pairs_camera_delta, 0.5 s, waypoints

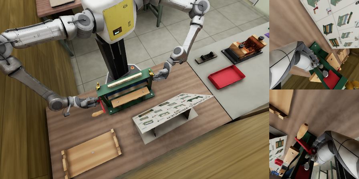R -239 67 811, 93 -33 17, -1 43 90, 17, tips 16 35 133, 25 69 135, 7 66 135, -11 47 60. L 133 -81 864, -92 37 -13, -18 -70 -70, 0, tips 18 -45 134, 25 -56 136, 6 -53 135, -11 -55 131. Base. Camera 1687, -5 -44 -90

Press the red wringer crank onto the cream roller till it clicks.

R: position x=+9 y=-4 z=+1 rotation rx=+0.0 ry=+0.0 rz=-0.1 grip=-15 thumb thumb_x=-6 thumb_y=+32 thumb_z=-14 index index_x=-3 index_y=-19 index_z=-8 middle middle_x=-1 middle_y=-13 middle_z=-5 ring ring_x=+0 ring_y=+0 ring_z=+0 | L: position x=-9 y=+4 z=-1 thumb thumb_x=+1 thumb_y=-3 thumb_z=-1 index index_x=-1 index_y=+3 index_z=-1 middle middle_x=+0 middle_y=+0 middle_z=+0 ring ring_x=+0 ring_y=+0 ring_z=+0 | base forward=+0 left=+0 turn_left=+0.0
